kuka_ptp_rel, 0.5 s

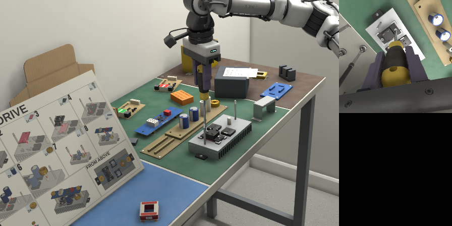R joints 24 107 -72 101 -70 104 -9, 647 233 201, 0 0 -100, 100 2 0, 31. Torso joints 615. Base. Camera -306 831 697, 79 -41 -46, -49 -87 -7

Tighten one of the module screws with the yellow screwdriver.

PTP_REL {A1 0.15, A2 0.08, A3 0.06, A4 0.32, A5 0.23, A6 -0.02, A7 -56.04}
GRIP(21.8)
